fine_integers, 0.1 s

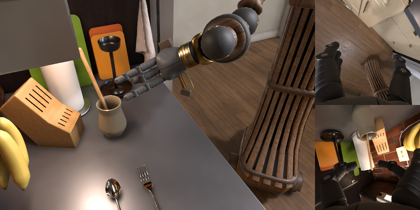R 689 -522 222, 11 -85 -51, 98 0 20, 46, tips 0 -33 129, 23 102 129, 0 31 130, -23 102 129. L 693 248 203, 18 -24 -95, -16 -96 21, 126, tips 0 76 145, 23 -74 147, 0 -74 147, -23 -74 147. Camera 1200 -247 586, -72 -31 -63, -38 93 -2
68885,-52201,22231,16344,14556,-7087,4599,0,-3260,12894,2303,10219,12923,0,3109,13035,-2303,10217,12924,69255,24814,20277,28882,-2054,2960,12610,0,7575,14485,2303,-7410,14652,0,-7410,14652,-2303,-7410,14652

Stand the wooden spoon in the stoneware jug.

done
